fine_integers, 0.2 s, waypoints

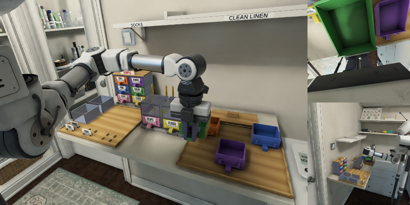R 555 -276 109, 0 0 -100, 0 -100 0, 15. Base. Camera 89 -408 456, 80 43 -42, 45 -89 -8
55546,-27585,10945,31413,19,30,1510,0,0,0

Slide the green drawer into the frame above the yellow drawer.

56067,-21793,10277,31451,31,-15,13,8,2,3
